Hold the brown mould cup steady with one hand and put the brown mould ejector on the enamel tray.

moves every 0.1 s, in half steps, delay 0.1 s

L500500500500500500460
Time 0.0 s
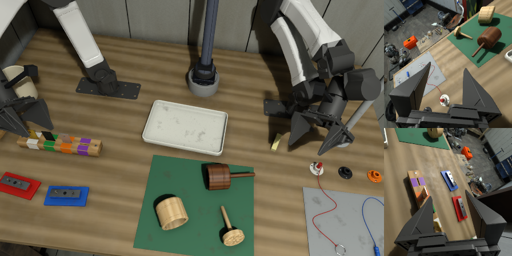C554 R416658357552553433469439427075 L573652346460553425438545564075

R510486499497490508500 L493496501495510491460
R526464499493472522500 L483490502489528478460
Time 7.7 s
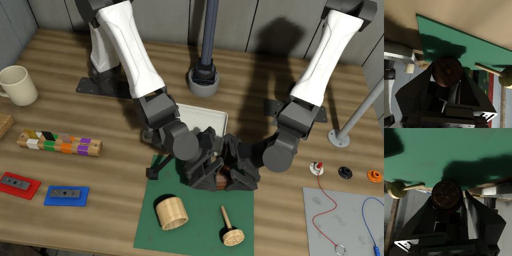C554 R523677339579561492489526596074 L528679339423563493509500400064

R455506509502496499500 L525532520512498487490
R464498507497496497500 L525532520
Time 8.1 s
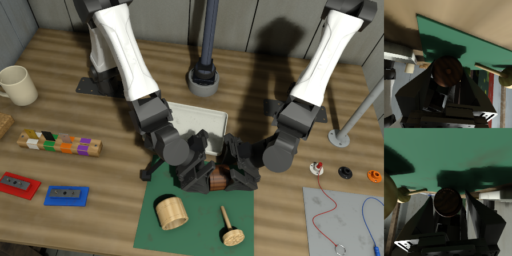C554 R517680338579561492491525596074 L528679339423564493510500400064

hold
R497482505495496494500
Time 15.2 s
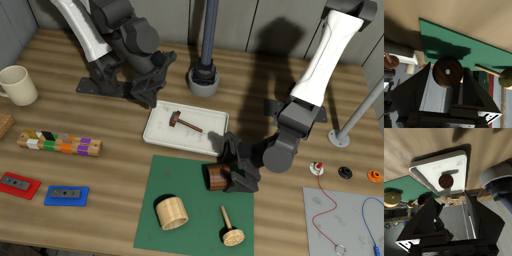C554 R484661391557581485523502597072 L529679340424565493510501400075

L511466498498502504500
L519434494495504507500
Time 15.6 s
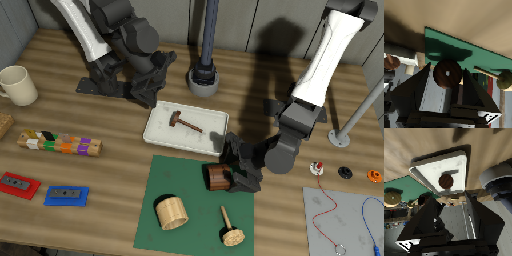C554 R484661391557581485523501597072 L531679340425566494510503401075

L543386500
L551404514498506504500
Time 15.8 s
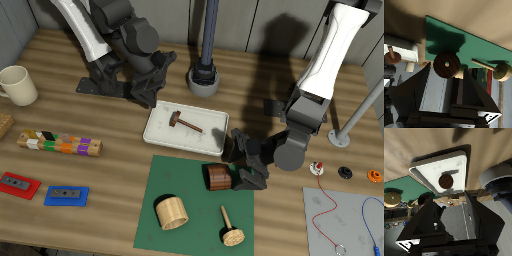C554 R484661391557581485523501597072 L533672339423563491511500401075

L553426525
L545446530
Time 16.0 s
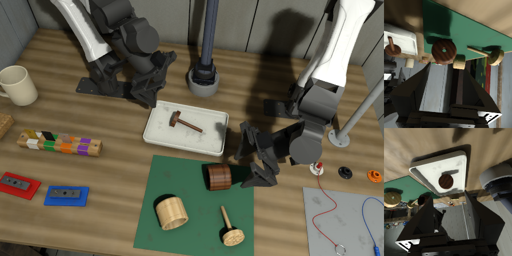C554 R484661391557581485523501597072 L537664337422562489511497401075

hold
L515474524
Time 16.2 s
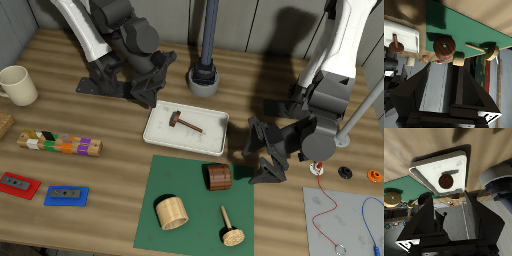C554 R484661391557581485523501597072 L540661338422562489511497401075

L504480517
hold
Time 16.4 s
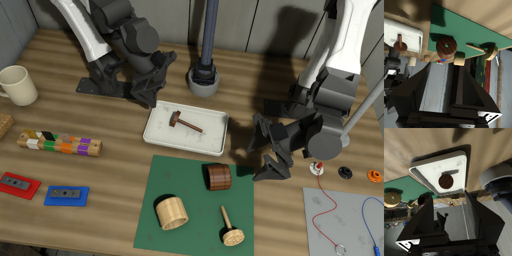C554 R484661391557581485523501597072 L542660339423563492510499401075

hold
hold
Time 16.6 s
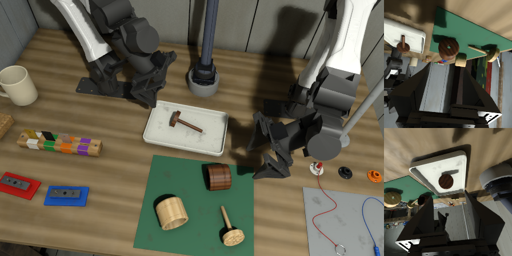C554 R484661391557581485523501597072 L542660341423563493509501400075

hold
hold
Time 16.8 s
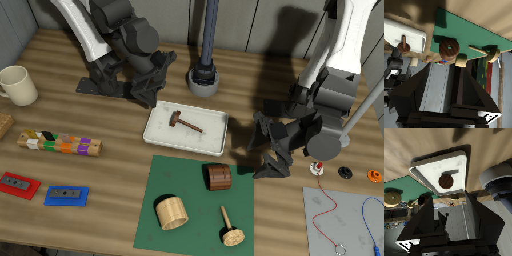C554 R484661391557581485523501597072 L542660341423564493509501400075

hold
hold
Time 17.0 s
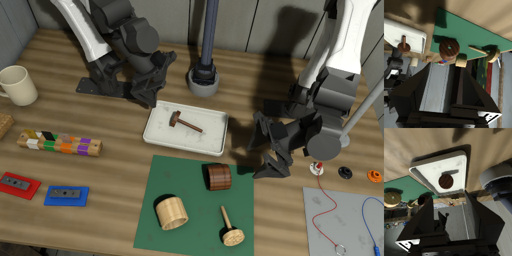C554 R484661391557581485523501597072 L542660341423564493509501400075

hold
hold
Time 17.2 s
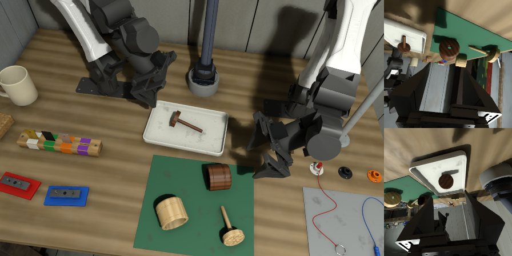C554 R484660391557581485523501597072 L542660341423564493509501400075

hold
hold
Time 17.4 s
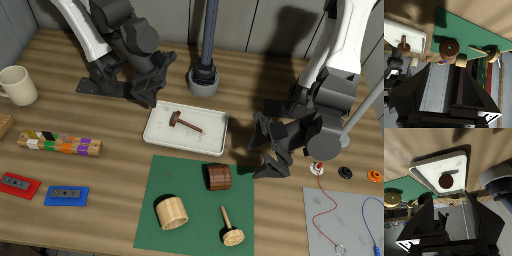C554 R484660391557581485523501597072 L542660341423564493509501400075

done
